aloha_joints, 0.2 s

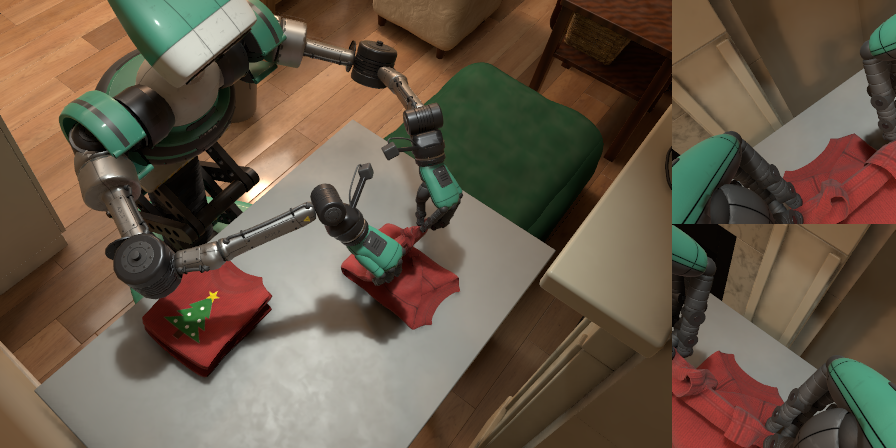R joints 103 31 -73 90 63 -73 56, 650 -24 914, -1 21 -98, 99 12 1, 0, tips 17 36 125, 22 51 126, 4 50 125, -13 47 122, -27 49 109. L joints 90 37 -55 89 65 -76 35, 662 107 916, -3 -21 -98, -97 23 -2, 0, tips 16 -37 125, 22 -51 126, 4 -50 126, -13 -47 122, -28 -49 109. Torso joints 127. Base. Camera 899 -602 1952, -30 47 -83, 80 60 5
[1.574, 0.648, -0.956, 1.554, 1.127, -1.319, 0.604, 0.00, 0.016, -0.037, 0.125, 0.022, -0.051, 0.126, 0.004, -0.050, 0.126, -0.013, -0.047, 0.122, -0.028, -0.049, 0.109, 1.791, 0.533, -1.273, 1.563, 1.106, -1.269, 0.970, 0.00, 0.017, 0.036, 0.125, 0.022, 0.051, 0.126, 0.004, 0.050, 0.125, -0.013, 0.047, 0.122, -0.027, 0.049, 0.109, 0.127, 0.000, 0.000, 0.000]

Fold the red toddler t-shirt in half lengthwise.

[1.572, 0.607, -0.969, 1.467, 1.130, -1.304, 0.554, 0.00, 0.020, -0.075, 0.105, 0.018, -0.028, 0.115, 0.005, -0.040, 0.120, -0.013, -0.047, 0.122, -0.027, -0.049, 0.109, 1.768, 0.512, -1.277, 1.502, 1.108, -1.235, 0.932, 0.00, 0.021, 0.075, 0.105, 0.018, 0.029, 0.115, 0.005, 0.040, 0.120, -0.013, 0.047, 0.122, -0.027, 0.049, 0.109, 0.126, 0.000, 0.000, 0.000]
